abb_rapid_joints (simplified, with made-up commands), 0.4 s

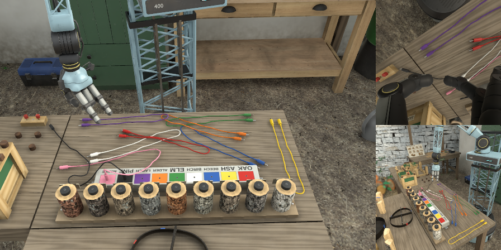R joints 62 48 9 124 121 -7 140, 366 -432 936, 4 -6 -100, 75 66 -1, 22, tips 0 -24 158, 30 124 158, 0 22 160, -30 123 159. Torso joints 718. Camera 1418 -291 1751, -70 19 -69, 28 96 -1
MoveAbsJ [62.3,48.1,8.6,124.0,121.4,-7.3,139.9], v10, fine, tool0;
g_MoveTo 21.9;
Set_thumb [0.0,-23.6,157.7];
Set_index [30.3,123.5,158.1];
Set_middle [0.0,21.6,159.9];
Set_ring [-30.3,122.7,158.8];
Set_torso [718.2];

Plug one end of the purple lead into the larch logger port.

MoveAbsJ [61.5,48.7,7.8,123.8,115.2,-7.6,128.0], v20, fine, tool0;
Set_thumb [0.0,-23.8,157.1];
Set_index [30.3,124.7,157.3];
Set_middle [0.0,21.4,159.9];
Set_ring [-30.3,125.1,157.1];
